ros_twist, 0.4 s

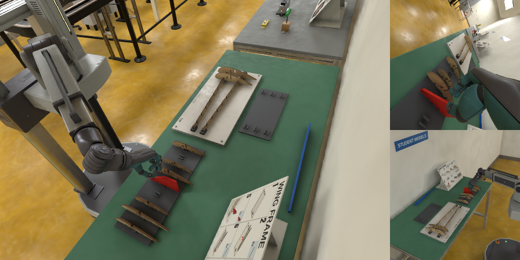R 612 -207 78, 41 -2 -91, 8 100 1, 18, tips 15 31 122, 24 64 123, 6 64 123, -9 31 78, -19 32 71. Base. Camera 1014 -538 794, -36 57 -74, 90 41 -12

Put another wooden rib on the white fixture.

twist: {linear: {x: -0.015, y: -0.230, z: -0.011}, angular: {x: -0.01, y: 0.01, z: 0.01}}
gripper: {position: 0.018}
thumb: {thumb_x: 0.000, thumb_y: 0.000, thumb_z: 0.000}
index: {index_x: 0.000, index_y: 0.000, index_z: 0.000}
middle: {middle_x: 0.000, middle_y: 0.000, middle_z: 0.000}
ring: {ring_x: 0.000, ring_y: 0.000, ring_z: 0.000}
little: {little_x: 0.000, little_y: 0.000, little_z: 0.000}
cmd_vel: {linear: {x: 0.000, y: 0.000}, angular: {z: 0.000}}
